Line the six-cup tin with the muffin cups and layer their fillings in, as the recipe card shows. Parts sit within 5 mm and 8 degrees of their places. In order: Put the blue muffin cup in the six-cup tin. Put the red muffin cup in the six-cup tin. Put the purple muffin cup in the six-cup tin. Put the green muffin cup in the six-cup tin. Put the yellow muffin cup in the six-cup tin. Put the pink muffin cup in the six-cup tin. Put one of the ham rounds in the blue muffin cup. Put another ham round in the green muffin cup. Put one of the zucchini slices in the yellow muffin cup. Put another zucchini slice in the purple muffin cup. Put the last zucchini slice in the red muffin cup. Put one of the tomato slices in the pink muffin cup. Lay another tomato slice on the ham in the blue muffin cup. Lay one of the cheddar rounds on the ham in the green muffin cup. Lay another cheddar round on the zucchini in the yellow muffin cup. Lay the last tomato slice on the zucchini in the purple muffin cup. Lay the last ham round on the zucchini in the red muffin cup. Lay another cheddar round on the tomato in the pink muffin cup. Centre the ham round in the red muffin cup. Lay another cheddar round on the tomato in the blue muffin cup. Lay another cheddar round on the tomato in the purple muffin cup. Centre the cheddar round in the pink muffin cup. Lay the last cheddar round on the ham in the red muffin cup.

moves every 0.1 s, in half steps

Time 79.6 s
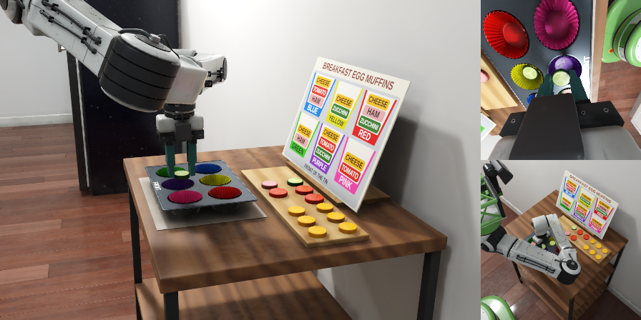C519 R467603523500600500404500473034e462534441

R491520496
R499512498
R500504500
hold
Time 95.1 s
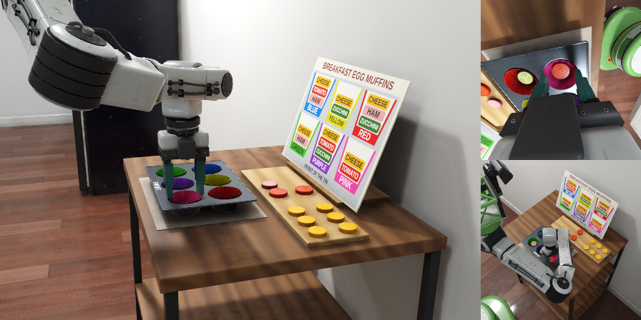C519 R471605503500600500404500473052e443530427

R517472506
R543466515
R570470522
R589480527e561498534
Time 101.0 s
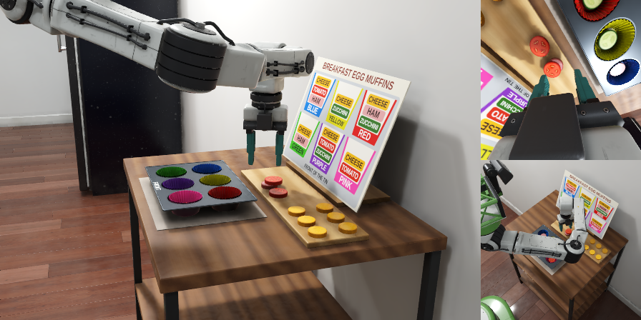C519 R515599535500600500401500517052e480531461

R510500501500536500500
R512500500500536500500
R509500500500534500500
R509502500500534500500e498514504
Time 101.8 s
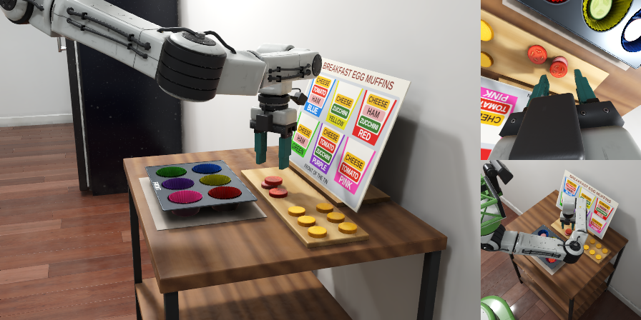C519 R518600535500600500421500561052e480534462

R506510499500516500500
R503508498500508500500
R500502500
hold
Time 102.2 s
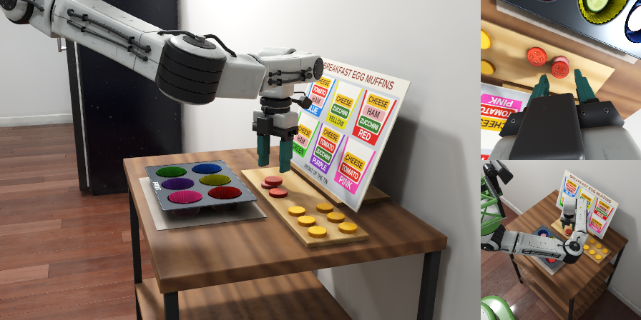C519 R520602535500600500428500570052e479536463

hold
hold
R499510498
R498522497
R497530495
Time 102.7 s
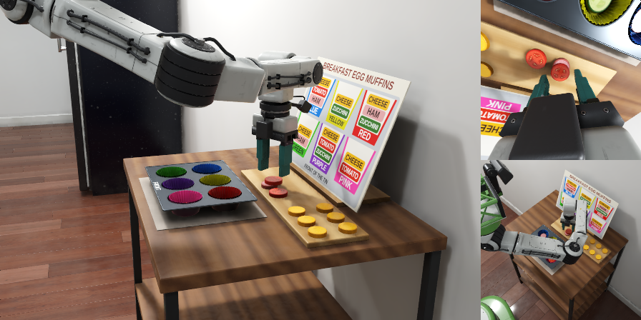C519 R519604534500600500428500569052e479537463

R500530496
R501524497
R500516500
hold
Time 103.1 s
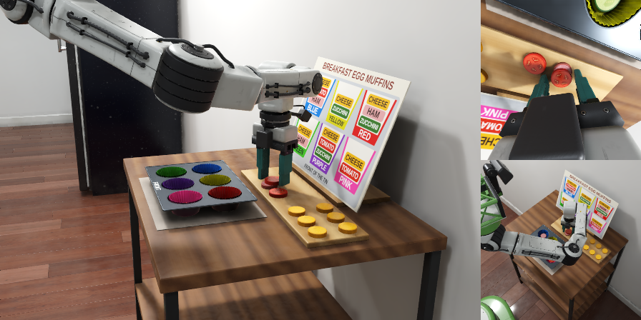C519 R519609534500600500428500569052e478539463

hold
R500498500500500500486
hold
hold
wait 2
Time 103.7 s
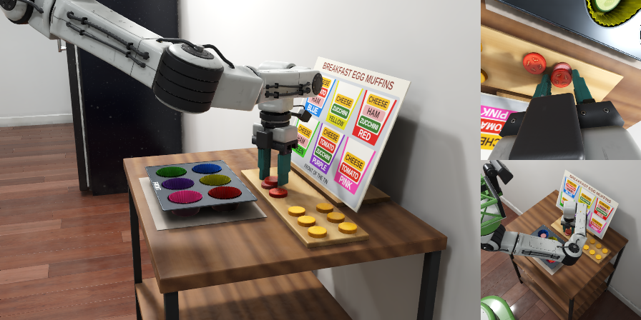C519 R519609534500600500428500569044e478539463

hold
hold
R498488501
R497476502
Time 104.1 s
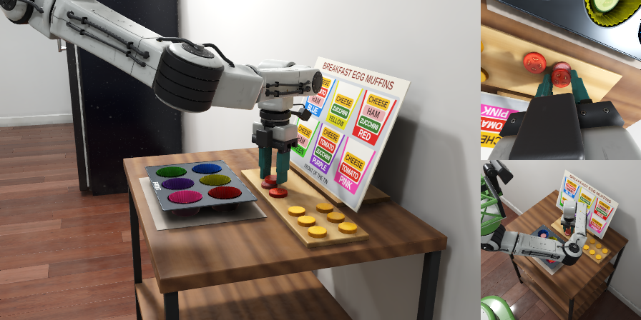C519 R519608534500600500428500569038e478539463

R481460506
R461454516
R434462526e497498495
R415478532
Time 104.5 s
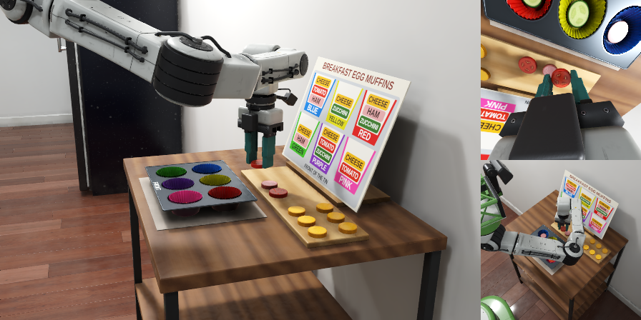C519 R509600538500600500428500569038e478536461

R403490536
R402496537
R405504536
R415510532
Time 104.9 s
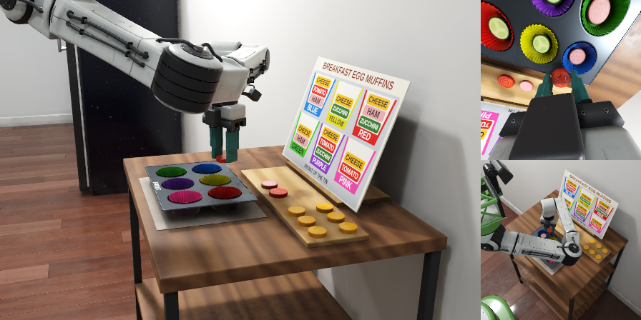C519 R491599544500600500428500570038e478539463

R434520526e497530520
R454526517
R475526509
R490518503
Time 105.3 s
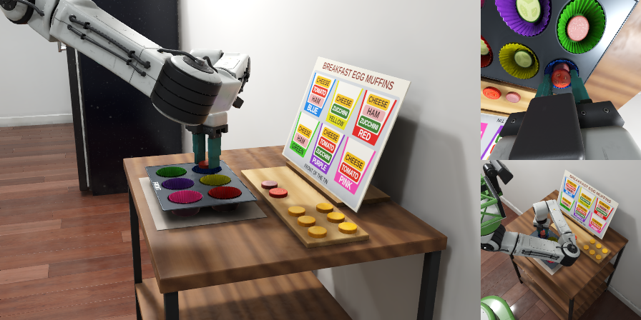C519 R481604548500600500428500570038e477544466

R498510501
hold
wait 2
R500500500500500500508
hold
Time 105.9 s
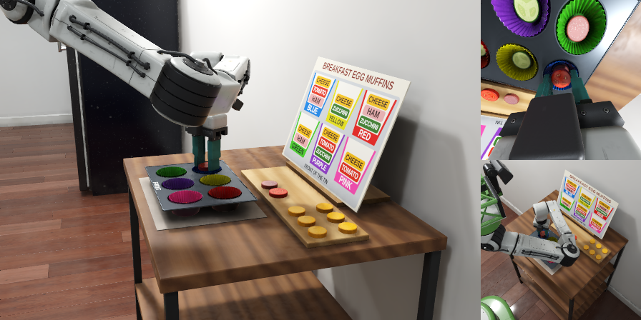C519 R480606548500600500428500569038e477545466

hold
hold
hold
hold
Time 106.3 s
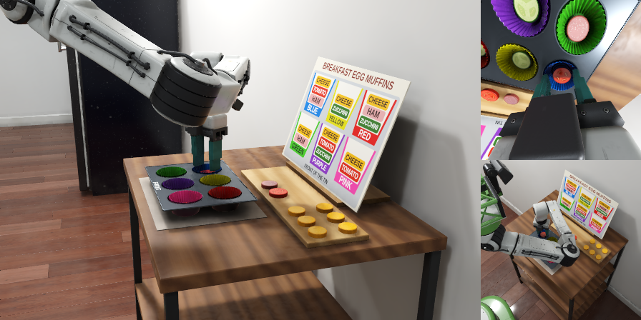C519 R480606548500600500428500569046e477545466

R502492499
R503480498
R515470487500494500500
R538466469500486500500
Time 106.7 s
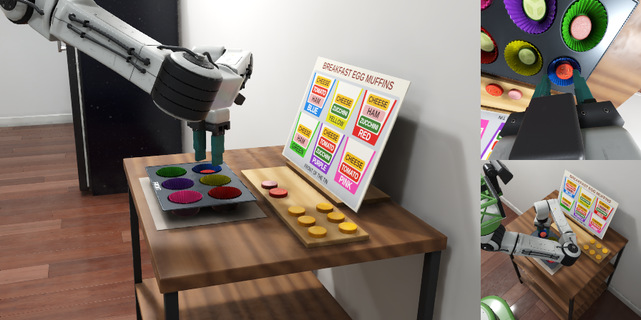C519 R483601547500600500426500567046e477543465

R557470454500478500500
R564482447500470500500
R568492445500464500500
R568498445500462500500
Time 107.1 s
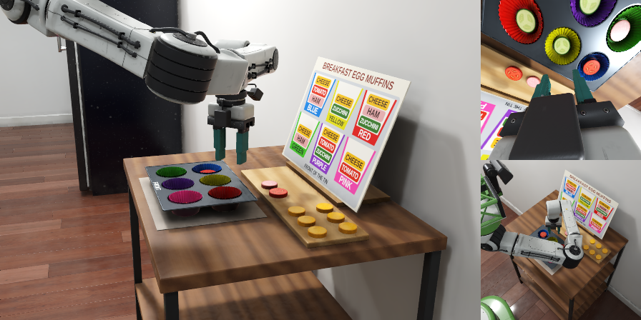C519 R497598536500600500413500549046e476534457

R568498445500462500500e487480473
R568498445500462500500
R568500445499462498500
R568500445499462498500
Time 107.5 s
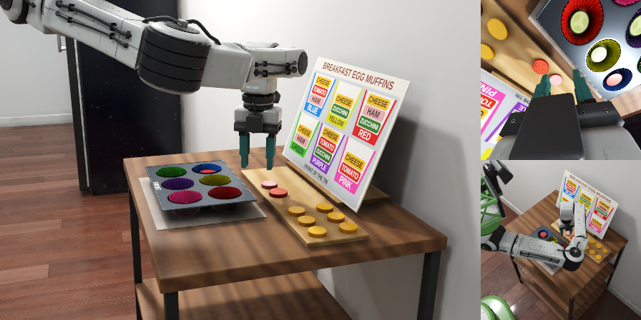C519 R511598524500600499403500523046e474529452

R568500445500462500500
R568498445500464500500
R568500445502464499500
R568500445502462499500
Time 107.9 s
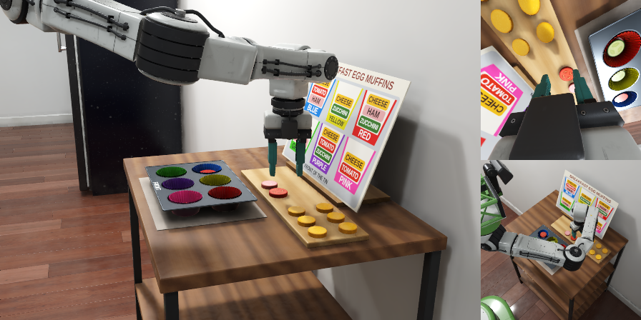C519 R524598514500600500400500500046e474526450

R568502445499462498500
R568504445499466498500
R561510449500474500500
R551518460500484500500
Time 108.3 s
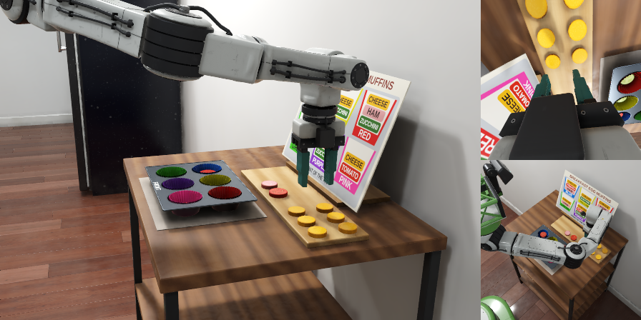C519 R540600501500600500403500475046e475524452

R534524474499492498500
R517522486
R506514494
hold
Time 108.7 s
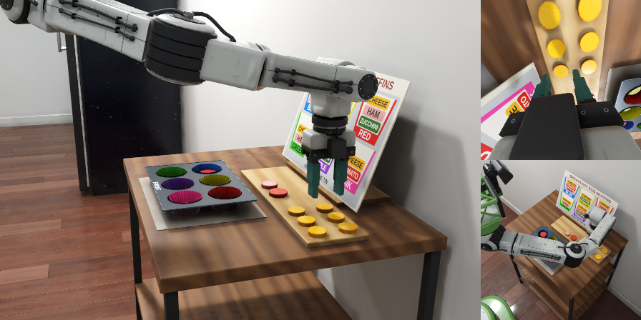C519 R543604498500600500404500472046e476526454

hold
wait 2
R498510501
R498520501
R499528503
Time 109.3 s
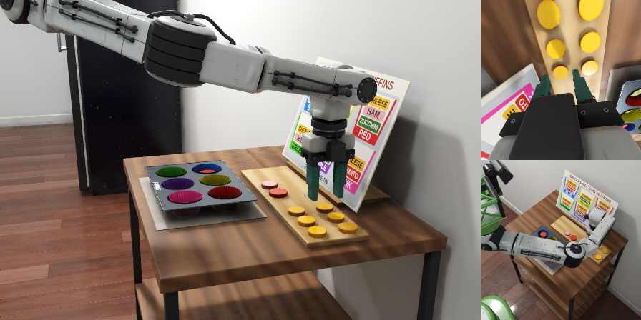C519 R543606499500600500404500472046e476528454

R500530500
R500524500
R500514500
hold
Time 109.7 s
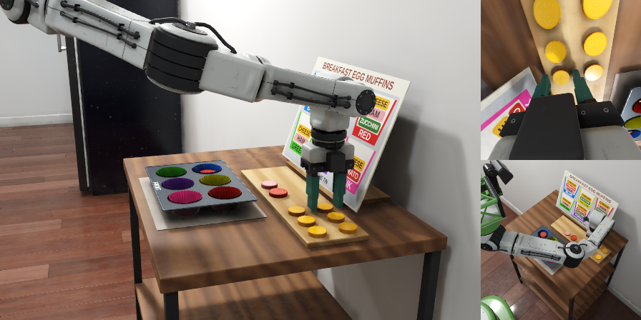C519 R543611499500600500404500472046e476530455

hold
R499498498500500500485
hold
R500500500
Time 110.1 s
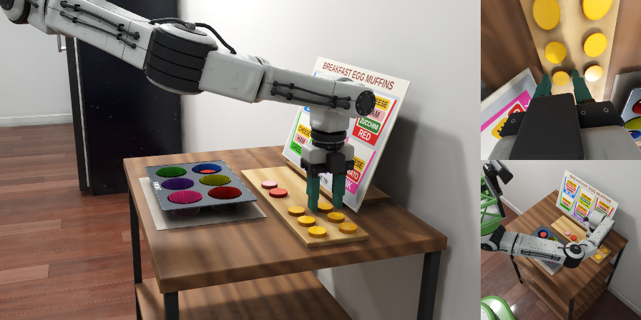C519 R543611499500600500404500472039e476530455

hold
hold
hold
R498498501
R498486501
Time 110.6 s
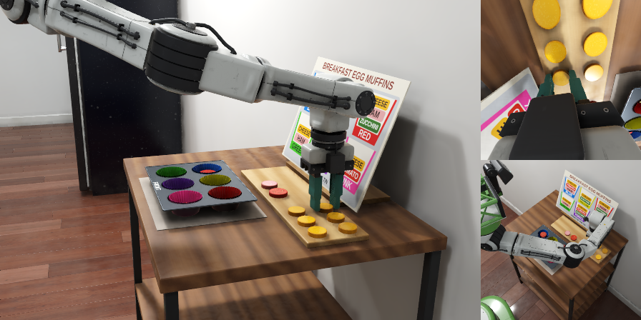C519 R543611499500600500404500472033e476530455

R497472502
R482454508
R461446520e485480474
R433454536
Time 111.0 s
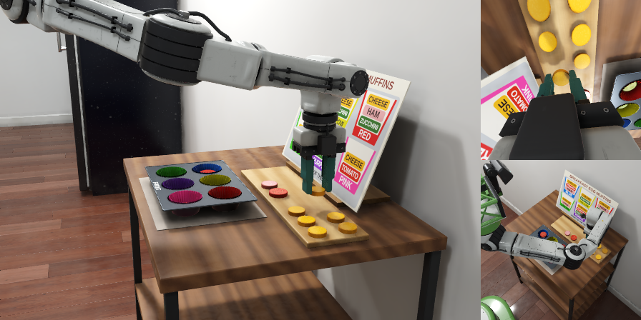C519 R539603501501600500404500472033e475526452

R412474548501500502500
R401488552
R399496553
R399500553
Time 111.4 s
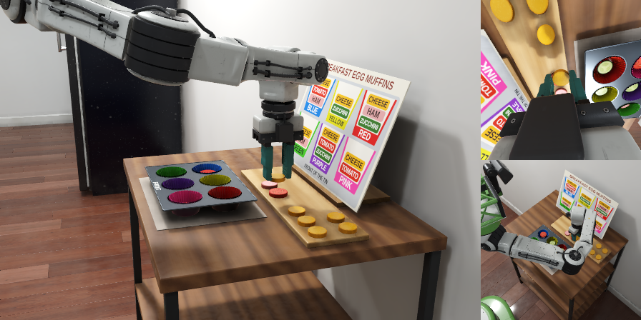C519 R517599513501600500404500472033e470525446

R400500555
R400500555e496516500
R400500555
R399500553
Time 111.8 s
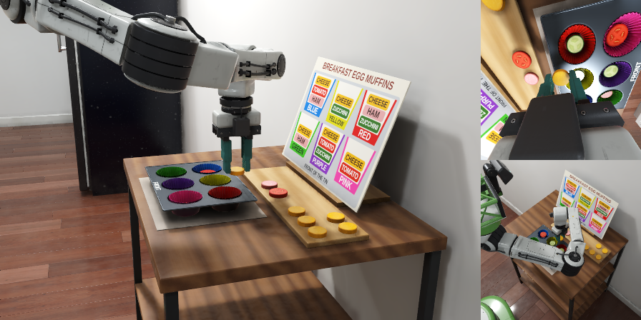C519 R495599524500600500404500473033e469528446

R399500553
R400500555
R402500554e521530537
R402502551e521536541
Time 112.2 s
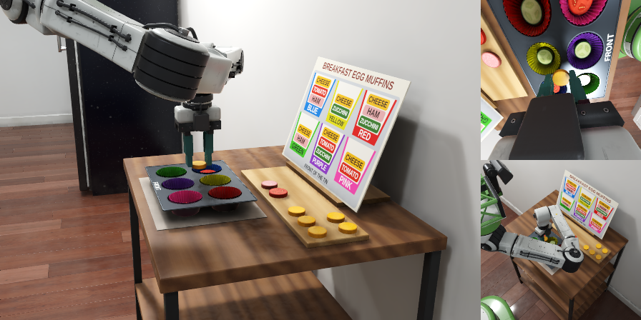C519 R474599535500600500404500472033e473532452

R411508546e520540548
R429518538
R450526529
R473526513
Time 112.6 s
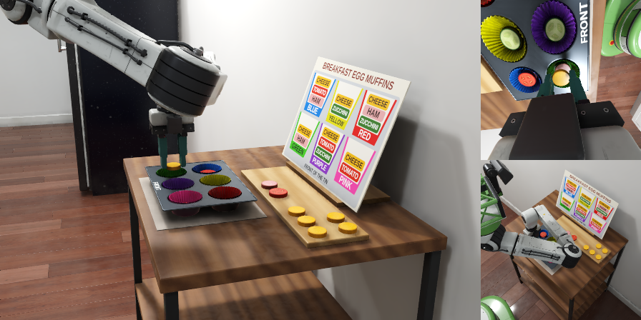C519 R461604542500600500404500473033e476540461

R491520505
R500512500
R500504500
hold
hold
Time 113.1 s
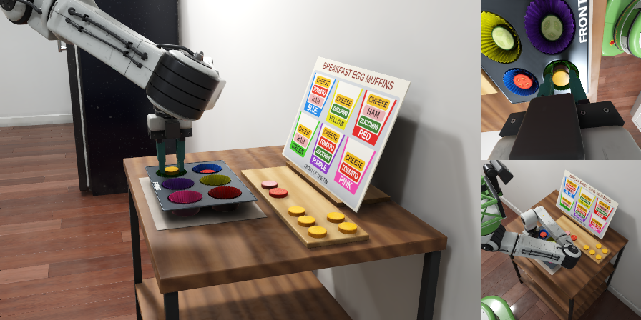C519 R460606543500600500404500472033e476542462

R500498500500500500513
hold
hold
hold
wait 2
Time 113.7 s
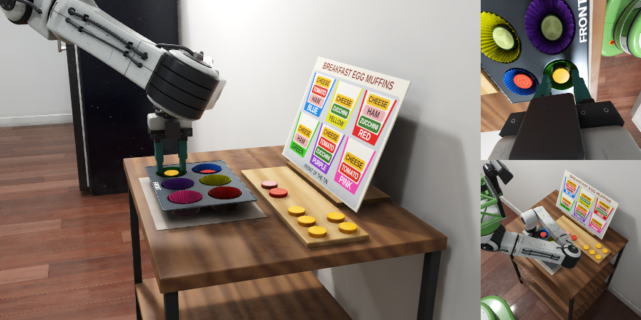C519 R460606543500600500404500472046e476542462

hold
hold
R502494499
R503482498
